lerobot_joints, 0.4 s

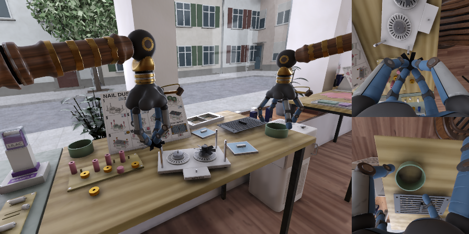R joints 101 72 -112 108 65 -76 -30, 435 -605 83, 0 0 -100, 71 70 0, 116, tips 0 -68 179, 146 0 157, 0 68 179, -143 0 160. L joints 40 58 -101 121 58 -98 117, 488 45 147, -1 0 -100, -83 -56 0, 17, tips 0 18 178, 18 0 179, 0 -18 178, -18 0 178. Torso joints 480. Base. Camera 8 219 378, 83 -47 -31, -51 -86 -6
{"right_j1.pos": 100.9, "right_j2.pos": 72.2, "right_j3.pos": -112.2, "right_j4.pos": 108.2, "right_j5.pos": 65.2, "right_j6.pos": -75.6, "right_j7.pos": -30.4, "right_grip.pos": 59, "right_thumb_x.pos": 0.0, "right_thumb_y.pos": -67.5, "right_thumb_z.pos": 178.9, "right_index_x.pos": 146.1, "right_index_y.pos": 0.0, "right_index_z.pos": 157.3, "right_middle_x.pos": 0.0, "right_middle_y.pos": 67.9, "right_middle_z.pos": 178.9, "right_ring_x.pos": -143.1, "right_ring_y.pos": -0.1, "right_ring_z.pos": 160.1, "left_j1.pos": 39.7, "left_j2.pos": 58.2, "left_j3.pos": -100.7, "left_j4.pos": 121.1, "left_j5.pos": 57.6, "left_j6.pos": -98.0, "left_j7.pos": 116.6, "left_grip.pos": 9, "left_thumb_x.pos": 0.0, "left_thumb_y.pos": 18.5, "left_thumb_z.pos": 178.2, "left_index_x.pos": 18.5, "left_index_y.pos": 0.2, "left_index_z.pos": 178.5, "left_middle_x.pos": -0.3, "left_middle_y.pos": -18.2, "left_middle_z.pos": 178.4, "left_ring_x.pos": -18.0, "left_ring_y.pos": 0.3, "left_ring_z.pos": 178.5, "t1.pos": 480.4, "forward.pos": 0.0, "left.pos": 0.0, "turn_left.pos": 0.0}

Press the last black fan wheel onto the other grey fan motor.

{"right_j1.pos": 101.0, "right_j2.pos": 72.2, "right_j3.pos": -112.2, "right_j4.pos": 108.4, "right_j5.pos": 65.2, "right_j6.pos": -75.6, "right_j7.pos": -30.4, "right_grip.pos": 60, "right_thumb_x.pos": 0.0, "right_thumb_y.pos": -67.7, "right_thumb_z.pos": 178.9, "right_index_x.pos": 146.2, "right_index_y.pos": 0.0, "right_index_z.pos": 157.2, "right_middle_x.pos": 0.0, "right_middle_y.pos": 68.4, "right_middle_z.pos": 179.3, "right_ring_x.pos": -147.2, "right_ring_y.pos": -0.1, "right_ring_z.pos": 156.0, "left_j1.pos": 25.7, "left_j2.pos": 56.9, "left_j3.pos": -95.3, "left_j4.pos": 111.9, "left_j5.pos": 57.2, "left_j6.pos": -97.3, "left_j7.pos": 119.8, "left_grip.pos": 1, "left_thumb_x.pos": 0.0, "left_thumb_y.pos": 12.7, "left_thumb_z.pos": 175.2, "left_index_x.pos": 8.0, "left_index_y.pos": 0.2, "left_index_z.pos": 172.8, "left_middle_x.pos": -0.2, "left_middle_y.pos": -8.5, "left_middle_z.pos": 173.5, "left_ring_x.pos": -7.2, "left_ring_y.pos": 0.0, "left_ring_z.pos": 172.9, "t1.pos": 480.1, "forward.pos": 0.1, "left.pos": 0.0, "turn_left.pos": 0.0}
